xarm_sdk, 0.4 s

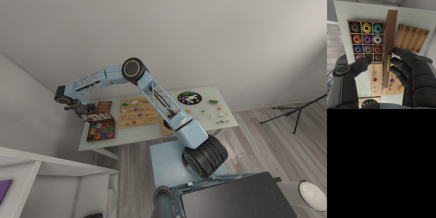R 560 675 215, 9 0 -100, 100 -4 9, 53, tips 0 -39 176, 30 37 178, 0 37 178, -30 37 178. Base. Head -12 57. Camera 9 189 987, 53 -11 -84, -20 -98 0
arm.set_servo_cartesian([560.3, 674.6, 215.3, 174.9, -0.3, 87.5])
arm.set_gripper_position(296)
arm.move_thumb(0.0, -38.9, 175.6)
arm.move_index(30.3, 37.0, 177.8)
arm.move_middle(0.0, 37.5, 178.1)
arm.move_ring(-30.3, 37.5, 177.9)
base.move(0.0, 0.0, 0.0)
head.move(-11.7, 57.2)

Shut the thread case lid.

arm.set_servo_cartesian([502.7, 676.9, 192.5, 167.6, -0.1, 87.5])
arm.set_gripper_position(298)
arm.move_thumb(0.0, -39.1, 175.5)
arm.move_index(30.3, 36.5, 177.7)
arm.move_middle(0.0, 37.5, 178.0)
arm.move_ring(-30.3, 37.0, 177.8)
